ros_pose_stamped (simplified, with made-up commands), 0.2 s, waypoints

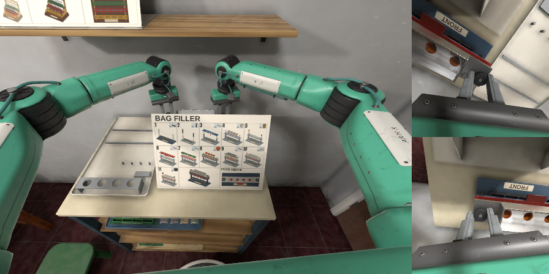R 715 -133 164, 0 0 -100, -18 98 0, 26. L 742 115 160, 0 0 -100, -27 96 0, 24. Base. Camera 138 -7 626, 69 -6 -72, -8 -100 0
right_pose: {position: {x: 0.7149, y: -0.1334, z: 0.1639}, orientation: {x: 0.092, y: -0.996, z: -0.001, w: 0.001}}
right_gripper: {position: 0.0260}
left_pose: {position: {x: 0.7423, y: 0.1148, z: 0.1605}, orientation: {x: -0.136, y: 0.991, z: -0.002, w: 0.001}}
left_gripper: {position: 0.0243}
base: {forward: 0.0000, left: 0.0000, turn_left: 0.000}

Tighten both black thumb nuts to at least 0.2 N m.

right_pose: {position: {x: 0.7144, y: -0.1326, z: 0.1638}, orientation: {x: -0.158, y: -0.987, z: -0.001, w: 0.001}}
right_gripper: {position: 0.0116}
left_pose: {position: {x: 0.7428, y: 0.1156, z: 0.1609}, orientation: {x: 0.112, y: 0.994, z: 0.000, w: 0.001}}
left_gripper: {position: 0.0124}
base: {forward: 0.0001, left: 0.0000, turn_left: 0.000}
